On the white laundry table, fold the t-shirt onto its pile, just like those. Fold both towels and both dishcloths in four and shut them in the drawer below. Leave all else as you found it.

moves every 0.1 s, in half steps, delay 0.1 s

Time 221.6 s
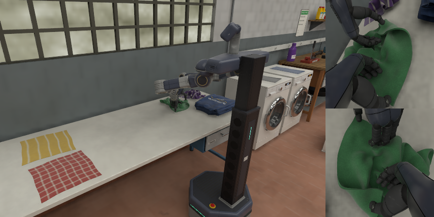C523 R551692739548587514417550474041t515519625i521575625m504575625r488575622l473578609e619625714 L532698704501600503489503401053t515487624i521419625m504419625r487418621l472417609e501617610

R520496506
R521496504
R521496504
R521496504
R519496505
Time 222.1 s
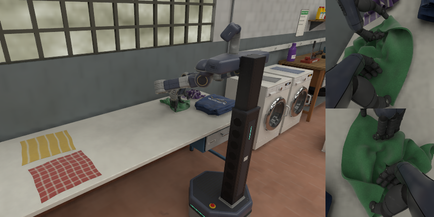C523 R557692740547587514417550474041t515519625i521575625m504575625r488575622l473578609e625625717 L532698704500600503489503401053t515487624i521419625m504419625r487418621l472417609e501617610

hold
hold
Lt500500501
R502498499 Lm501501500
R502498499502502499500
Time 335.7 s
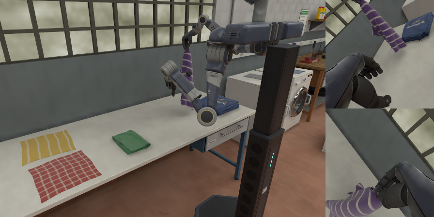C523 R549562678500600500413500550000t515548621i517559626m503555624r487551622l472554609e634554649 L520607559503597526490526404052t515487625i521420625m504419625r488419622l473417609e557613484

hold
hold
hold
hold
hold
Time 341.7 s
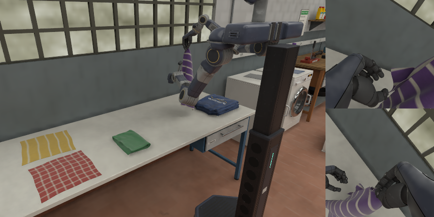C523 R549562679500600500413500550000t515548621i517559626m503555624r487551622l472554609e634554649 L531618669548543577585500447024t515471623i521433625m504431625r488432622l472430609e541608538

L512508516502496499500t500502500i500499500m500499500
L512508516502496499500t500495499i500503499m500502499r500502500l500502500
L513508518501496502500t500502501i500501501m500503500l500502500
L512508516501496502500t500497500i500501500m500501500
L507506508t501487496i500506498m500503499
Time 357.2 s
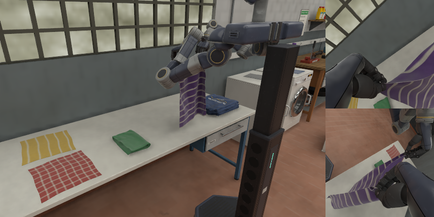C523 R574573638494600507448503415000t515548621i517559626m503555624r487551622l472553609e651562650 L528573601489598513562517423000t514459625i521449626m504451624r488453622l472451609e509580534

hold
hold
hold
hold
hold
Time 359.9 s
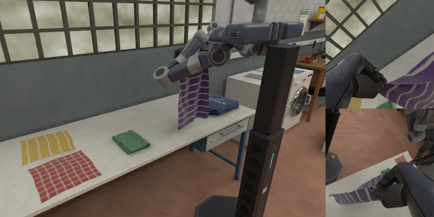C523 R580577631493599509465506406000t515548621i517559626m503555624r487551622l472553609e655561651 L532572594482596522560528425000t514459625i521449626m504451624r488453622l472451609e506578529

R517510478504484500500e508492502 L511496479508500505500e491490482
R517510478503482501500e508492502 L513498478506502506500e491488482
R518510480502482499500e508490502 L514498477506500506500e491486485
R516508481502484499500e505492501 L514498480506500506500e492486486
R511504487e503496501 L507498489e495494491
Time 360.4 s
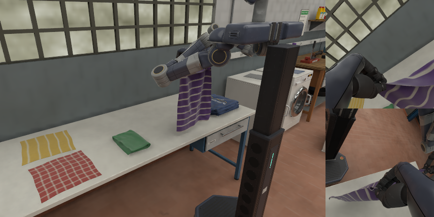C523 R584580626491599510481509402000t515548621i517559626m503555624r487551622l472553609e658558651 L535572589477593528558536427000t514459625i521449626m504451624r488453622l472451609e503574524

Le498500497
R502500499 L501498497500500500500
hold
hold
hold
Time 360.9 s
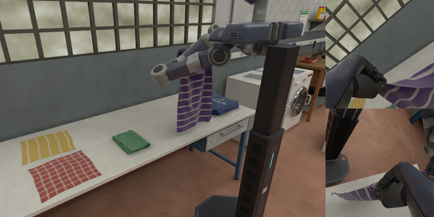C523 R584580625491599510483509402000t515548621i517559626m503555624r487551622l472553609e658558651 L535572588476593529558537428000t514459625i521449626m504451624r488453622l472451609e503573523

L503500498
L504500500
hold
hold
hold
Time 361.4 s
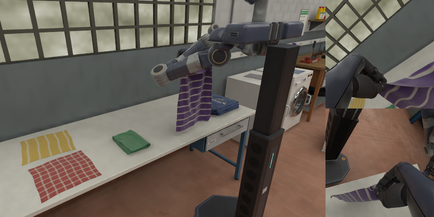C523 R584580625491599510483509402000t515548621i517559626m503555624r487551622l472553609e658558651 L535572588476593529558537427000t514459625i521449626m504451624r488453622l472451609e503573524

hold
hold
hold
hold
hold
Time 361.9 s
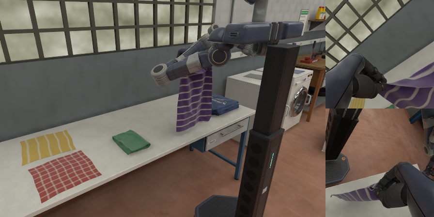C523 R584580625491599510483509402000t515548621i517559626m503555624r487551622l472553609e658558651 L535572588476593529558537427000t514459625i521449626m504451624r488453622l472451609e503573524

hold
hold
hold
hold
hold
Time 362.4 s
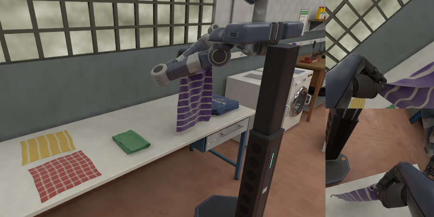C523 R584580625491599510483509402000t515548621i517559626m503555624r487551622l472553609e658558651 L535572588476593529558537427000t514459625i521449626m504451624r488453622l472451609e503573524

hold
hold
hold
hold
hold
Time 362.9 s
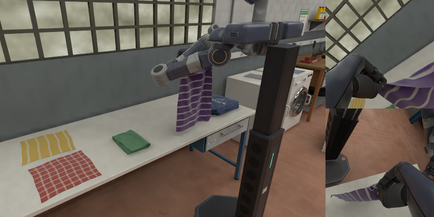C523 R584580625491599510483509402000t515548621i517559626m503555624r487551622l472553609e658558651 L535572588476593529558537427000t514459625i521449626m504451624r488453622l472451609e503573524

hold
hold
hold
hold
hold
hold
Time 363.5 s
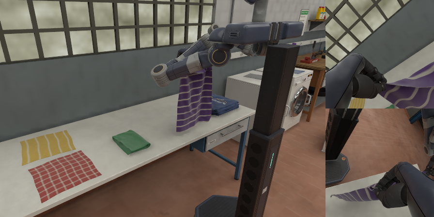C523 R584580625491599510483509402000t515548621i517559626m503555624r487551622l472553609e658558651 L535572588476593529558537427000t514459625i521449626m504451624r488453622l472451609e503573524

hold
hold
hold
R496510505504500502500 L496510505e493494481
R488522512504502502500 L491522512e491488466
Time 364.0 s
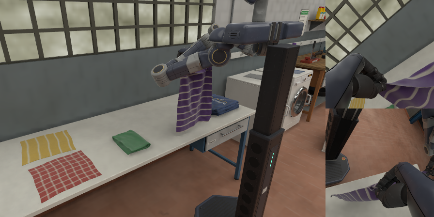C523 R584580625491599511483509402000t515548621i517559626m503555624r487551622l472553609e658558651 L535572589476593529558537427000t514459625i521449626m504451624r488453622l472451609e503573524

R488526514504504502500 L486524516e496498467
R488524514505504504500 L486524516499500498500e499510472
R488524514505502504500 L488526514
R489526516503502505500 L488524514
R485528518503504505500 L485526518500500500500
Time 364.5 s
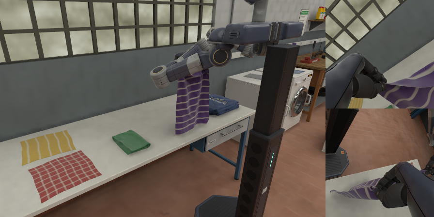C523 R580588630488598515480512403000t515548621i517559626m503555624r487551622l472553609e658561650 L531579593477593528558536427000t514459625i521449626m504451624r488453622l472451609e502574516

R483528522506504506500 L481528523
R481528523506504506500 L480528524499500498500
R481528523506504506500 L480528524e511522491
R481528523506504506500 L481528523e512524493
R481528523506506506500 L481528523499500498500
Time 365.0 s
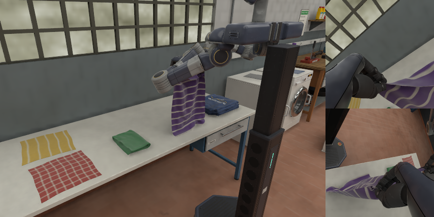C523 R575596637484597520475515404000t515548621i517559626m503555624r487551622l472553609e658565649 L525588600478594527558535427000t514459625i521449626m504451624r488453622l472451609e504579512

R483530522504504507500e496508498 L482528525
R483532522504504507500 L482532525
R481532523506504506500 L480532524500500500500
R481532523506504506500 L480532524
R481532523504506507500 L481532523499500498500
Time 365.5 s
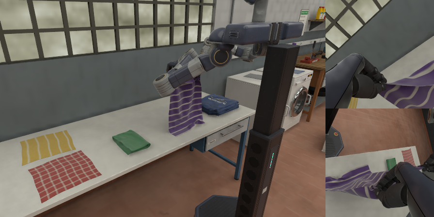C523 R569605644480595525471518406000t515548621i517559626m503555624r487551622l472553609e657568649 L520596608479594526559534426000t514459625i521449626m504451624r488453622l472451609e506582511

R481532523504504507500 L481532523
R481532523506504506500 L482532525e501502506
R481532523506504506500 L481532526500500500500
R481532523504504507500 L480530524499500498500
R481532523506504506500 L481530523
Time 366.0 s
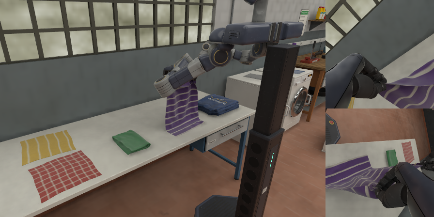C523 R563614651476593529465520408000t515548621i517559626m503555624r487551622l472553609e655573647 L514606615480595525559532426000t514459625i521449626m504451624r488453622l472451609e507584512

R483532522506504506500e491506496 L480530524
R483532522504504507500 L481532523500500500500
R483530522504506507500 L483530522
R482530520504504507500 L483528522499500498500
R482528520504504507500 L483528522
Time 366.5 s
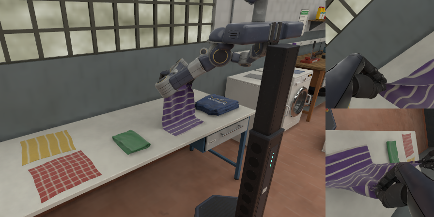C523 R557623658472590534460522411000t515548621i517559626m503555624r487551622l472553609e652576645 L508615622481595524560531426000t514459625i521449626m504451624r488453622l472451609e509586515

R485528521506504506500 L483528522e499498517
R485528521506504506500 L482528520500500500500
R484528519503504505500 L482528520
R484528519503504505500 L483528522499500498500
R484528519504504507500 L483528522
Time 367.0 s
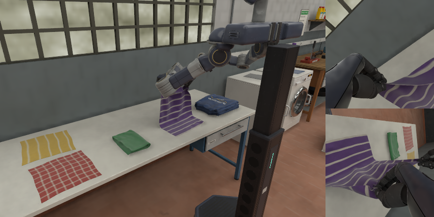C523 R552632665469587538456522413000t515548621i517559626m503555624r487551622l472553609e649580644 L503623629482596523560529425000t514459625i521449626m504451624r488453622l472451609e509587519

R485528521504504507500 L484526519
R485528521504502507500 L484526519498500501500
R485528521506502506500 L483528522
R484528519506504506500e476502496 L483528522500500500500
R482530520504504507500 L482530520
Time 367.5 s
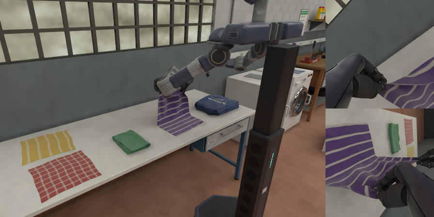C523 R547640671466584543452523415000t515548621i517559626m503555624r487551622l472553609e644583641 L498632635482596521560528425000t514459625i521449626m504451624r488453622l472451609e511587525

R482532520504504507500 L482530520499500498500
R483532522504504507500 L483530522e503492531
R483530522504504507500 L481530523
R484532519504504507500 L481532523500500500500
R485530518504504507500 L484528519
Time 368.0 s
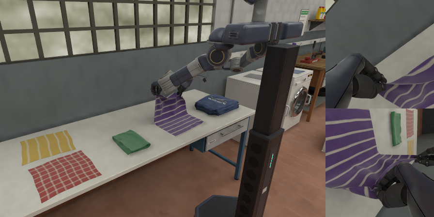C523 R541649678462580547447523418000t515548621i517559626m503555624r487551622l472553609e637584639 L492641642483596520560526425000t514459625i521449626m504451624r488453622l472451609e512586532

R492518510 L490516511500500500500
hold
hold
hold
L503498498
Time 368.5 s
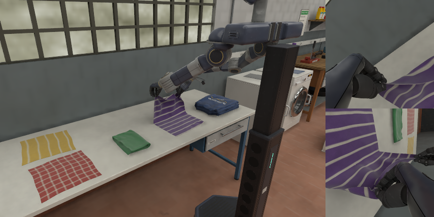C523 R539653681461579548446523419000t515548621i516559626m503555624r487551622l472553609e632585637 L490644644484597520560526425000t514459625i521449626m504451624r488453622l472451609e514587536

hold
R502498499
L502498499
L502498499
L502498499
hold
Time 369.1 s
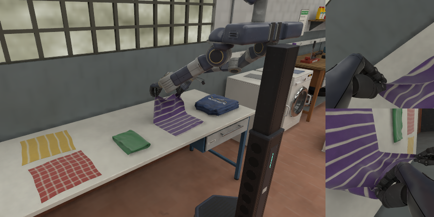C523 R539653681461579548446523419000t515548621i516559626m503555624r487551622l472553609e632585637 L490644644484597520560526425000t514459625i521449626m504451624r488453622l472451609e514587536

hold
hold
hold
hold
hold
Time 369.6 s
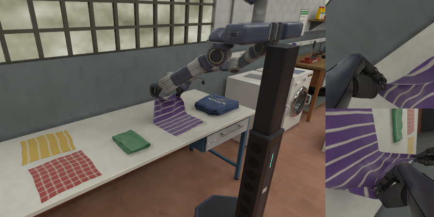C523 R539653681461579548446523419000t515548621i516559626m503555624r487551622l472553609e632585637 L490644645483597520560526425000t514459625i521449626m504451624r488453622l472451609e514587536

hold
hold
hold
hold
hold
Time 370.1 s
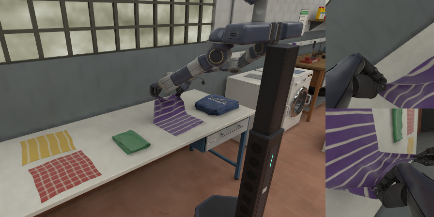C523 R539653681461579548446523419000t515548621i516559626m503555624r487551622l472553609e632585637 L490644645483597520560526425000t514459625i521449626m504451624r488453622l472451609e514587536

hold
hold
hold
hold
hold
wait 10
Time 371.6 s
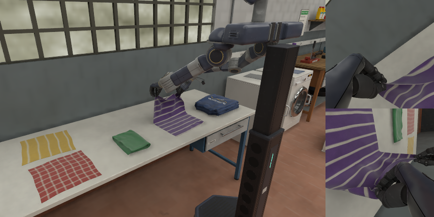C523 R539653681461579548446523419000t515548621i516559626m503555624r487551622l472553609e632585637 L490644645483597520560526425000t514459625i521449626m504451624r488453622l472451609e514587536

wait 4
R502496496
Re498502504 Le496500505
Re500508507 Le495506503
Re501512506 L501496497e494512501
Re502516508 Le492514502
Re503520510 Le492516502
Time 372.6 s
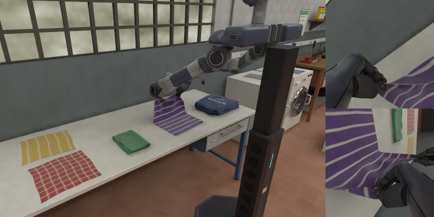C523 R539653681461579548446523419000t515548621i516559626m503555624r487551622l472553609e634587638 L490644645483597520560526425000t514459625i521449626m504451624r488453622l472451609e513588536

Re503522510 Le490520503
R502494499e503522510 L502496499e490520503
Re503524510 Le490520503
Re503524510 Le490522503
Re502524511 Le490522503
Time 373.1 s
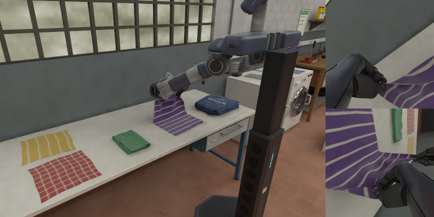C523 R539652680461579548446523419000t515548621i516559626m503555624r487551622l472553609e637594641 L490644645483597520560526425000t514459625i521449626m504451624r488453622l472451609e510594535

Re501524509 Le490522503
Re501524509 Le490522503
R502498499e501524509 Le491522505
Re498524508 Le491522505
Re498522508 Le493522504
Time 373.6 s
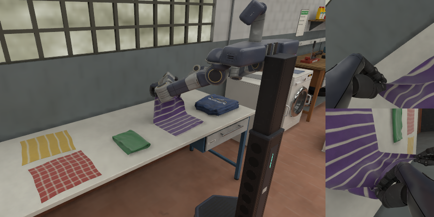C523 R539652681461579548446523419000t515548621i516559626m503555624r487551622l472553609e639601644 L490644645483597520560526425000t514459625i521449626m504451624r488453622l472451609e507600535

Re497520507 Le494518506
Re496516505 Le496514505
R503500498e496512505 L503500498e496512505
Re495510503 Le498510504
L501500497
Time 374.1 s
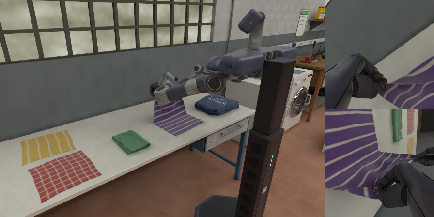C523 R540652681461579548446523419000t515548621i516559626m503555624r487551622l472553609e640606645 L490644645483597520560526425000t514459625i521449626m504451624r488453622l472451609e505605535

Re493502500 Le500504504
hold
R501500497
hold
hold
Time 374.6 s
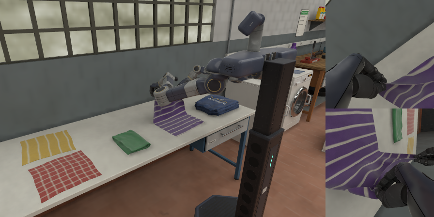C523 R539653681461579548446523419000t515548621i516559626m503555624r487551622l472553609e640607646 L490644644483597520560526425000t514459625i521449626m504451624r488453622l472451609e505606535

R504500495499500498500 L504500495
R511502487497498495500 L512504486499500498500
R517504478495496491500 L521508473495500496500
R522506475492494491500 L524510467495500496500
R521506473491494489500 L525510468495500496500
R521504473493494488500 L525510468495500496500e497504488
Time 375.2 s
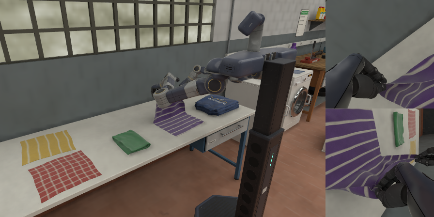C523 R543654677464583544449522417000t515548621i516559626m503555624r487551622l472553609e641607646 L494646640486597518561523424000t514459625i521449626m504451624r488453622l472451609e505608532

R520506476493494488500 L527512467495500496500
R522514475490496487500 L526518466495500496500
R523520472490494487500 L529526466494500494500
R523524469490494487500 L528528464492500495500
R525524471489494490500e497502499 L529528463493500497500e503512482
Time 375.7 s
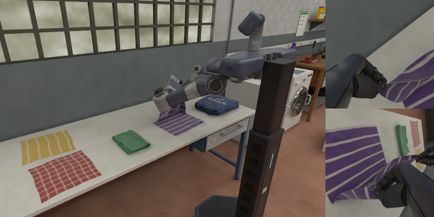C523 R548658670472590535457521412000t515548621i517559626m503555624r487551622l472553609e641607646 L501651631490599514562517423000t514459625i521449626m504451624r488453622l472451609e505612526

R525524471489494490500 L529528463495500496500e502512480
R523524472490494487500 L530530465495500496500
R521524473491494489500 L527532467495500496500
R520526476491494489500 L523532469495502496500
R520528476491494489500 L523532469493502497500
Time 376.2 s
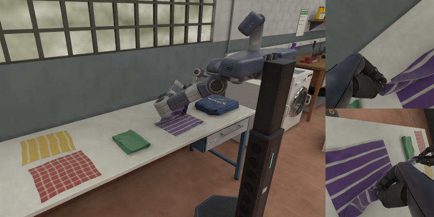C523 R555665662480595525464516408000t515548621i517559626m503555624r487551622l472553609e641609645 L509659621493599509563511423000t514459625i521449626m504451624r488453622l472451609e506617520

R519528474490494492500 L525532471493500497500
R520528476490494492500 L526532470495500496500
R520530476492494491500 L523532469495500496500e508512483
R519530474492494491500 L523534469495500496500e507510484
R520532476489494490500 L525538468495500496500e511516484
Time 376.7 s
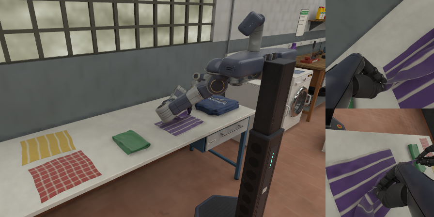C523 R560673655488598515470511405000t515548621i517559626m503555624r487551622l472553609e640613643 L515668613497600504562505422000t514459625i521449626m504451624r488453622l472451609e509621514

R520534476489494490500i503478491 L525538468495500496500e513518483
R519530477490496492500 L525534471495500496500e512516486
R512518486495498496500 L516520483e508508493
R506506494 L506506494
hold
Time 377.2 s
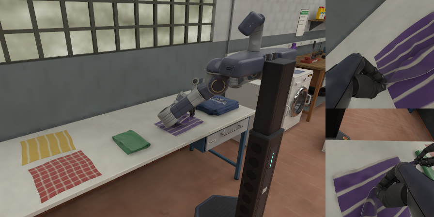C523 R565681649495600507475505403000t515548621i516559626m503555624r487551622l472553609e638616641 L521677606500600500562500422000t514459625i521449626m504451624r488453622l472451609e512626510

hold
hold
hold
L501500497
R503498501
L501498497
